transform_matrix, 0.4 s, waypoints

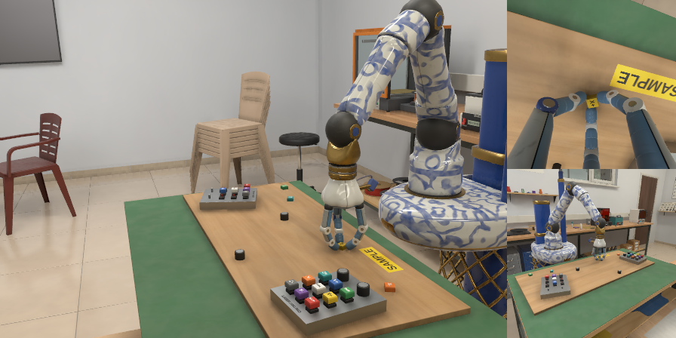R 437 189 27, 1 0 -100, 24 97 1, 19, tips 0 -18 147, 15 9 147, -15 9 147. Base. Camera 892 1092 462, -27 -93 -25, -96 28 -4
matrix: -0.970 0.241 0.008 0.437 0.241 0.971 0.004 0.189 -0.007 0.006 -1.000 0.027; gripper: 0.019; thumb: 0.000 -0.018 0.147; index: 0.015 0.009 0.147; middle: -0.015 0.009 0.147
base: 0.000 0.000 0.000

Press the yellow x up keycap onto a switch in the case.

matrix: -0.971 0.241 0.008 0.438 0.241 0.971 0.006 0.189 -0.006 0.008 -1.000 0.035; gripper: 0.003; thumb: 0.000 -0.011 0.144; index: 0.010 0.006 0.144; middle: -0.009 0.004 0.144
